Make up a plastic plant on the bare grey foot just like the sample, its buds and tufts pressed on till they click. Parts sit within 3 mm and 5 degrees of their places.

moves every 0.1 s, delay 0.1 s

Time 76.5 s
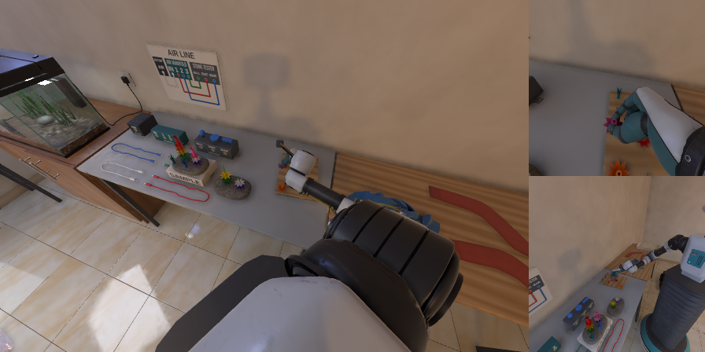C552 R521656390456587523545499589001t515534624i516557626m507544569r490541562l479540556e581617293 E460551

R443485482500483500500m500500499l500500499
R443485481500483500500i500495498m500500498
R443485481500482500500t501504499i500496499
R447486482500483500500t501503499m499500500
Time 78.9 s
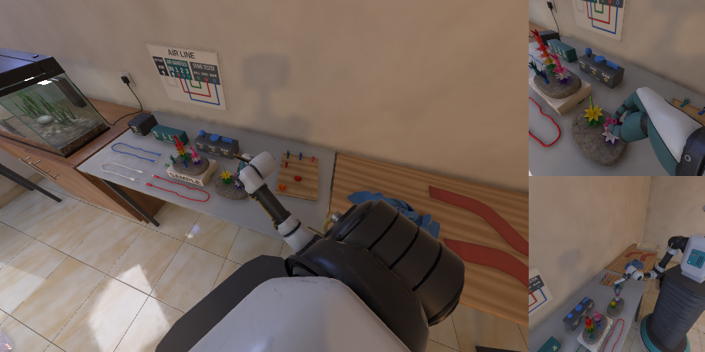C552 R474651372450587501502500600001t515534625i516557626m506544568r490541561l478540555e538637282 E460551

R499507499i500498499m500500502r500499502l501499502
R499509499
R500511499t501505499i501497499m500500502
R500513499t501506499i501495499m499500500r500500499
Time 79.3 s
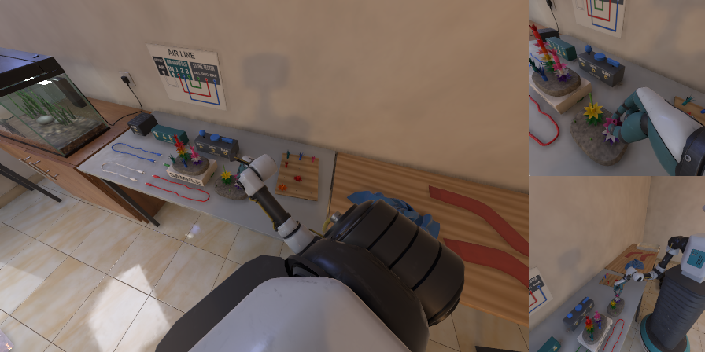C552 R474654372450587501502500600001t515534624i516557626m506544570r490540563l479539557e538637281 E460551

R500512499m500500498r500501498l500501499
R499508499i501494498l500501498
Rt501504499i501495498
Rt500503499i500496499
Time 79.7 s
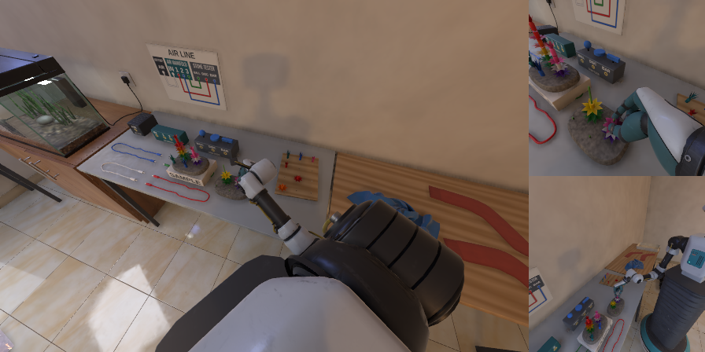C552 R474659372450587501502500600001t515535624i516557626m506544569r490541561l479540556e538637280 E460551

R500499499i500497499m500500501r500500501l500500501
Rt500502499i500497499
Rm500500502r500499502
Ri500498500l501499501
